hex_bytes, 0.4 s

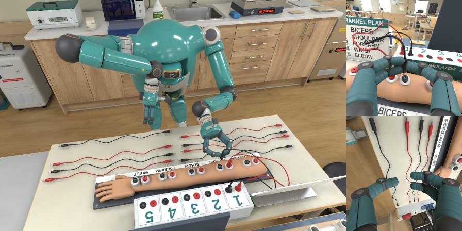R -126 636 675, -19 95 -25, 15 -22 -96, 22, tips 0 -20 129, 12 19 131, -12 19 130. L 179 644 486, 30 22 -93, -95 0 -31, 4, tips 0 12 129, 12 -8 130, -12 -11 131. Base. Camera 780, -1 67 74, 100 1 0

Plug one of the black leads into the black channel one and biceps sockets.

7FA801801800800800D3C8008008008008008008008008007CF80881E7FF7F27FDFFF800800800800800800800800800800800800
